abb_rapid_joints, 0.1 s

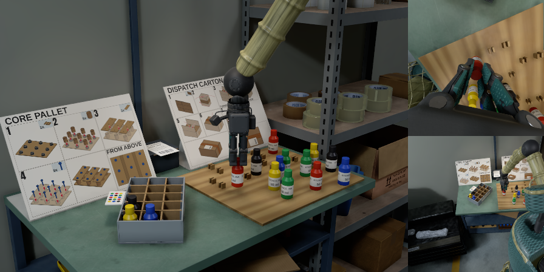R joints 133 7 0 102 -10 -32 -18, 751 -275 123, -1 0 -100, 36 -93 0, 20. Torso joints 731. Base. Camera 368 1042 670, 33 -88 -33, -94 -35 0
MoveAbsJ [133.2,7.0,0.4,101.9,-9.8,-31.9,-17.7], vmax, fine, tool0;
g_MoveTo 19.5;
Set_torso [730.7];
Set_base [0.0,0.0,0.0];

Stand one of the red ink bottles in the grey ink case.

MoveAbsJ [134.1,5.6,1.6,99.0,-8.9,-36.0,-16.9], vmax, fine, tool0;
g_MoveTo 14.6;
Set_base [0.1,0.0,0.0];
